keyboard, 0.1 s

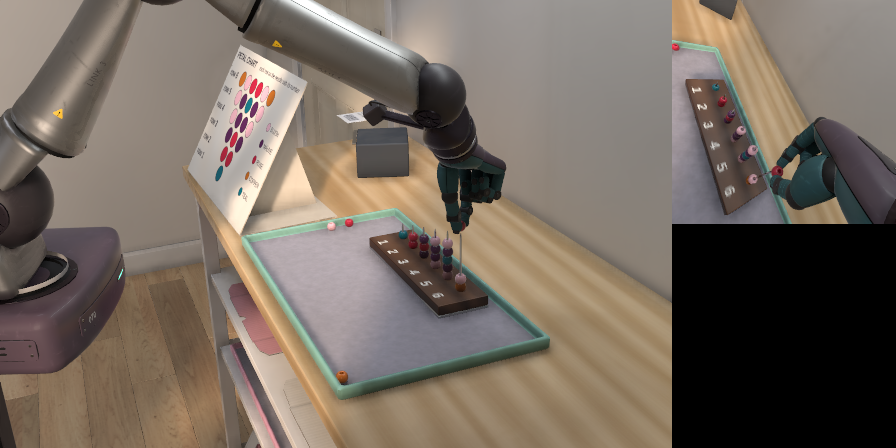R 152 458 1083, -1 100 0, 55 1 84, 4, tips 15 33 124, 16 58 126, 7 45 64, -10 42 56, -22 41 51. Camera 598, -2 39 92, 100 5 0

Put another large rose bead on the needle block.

> x3
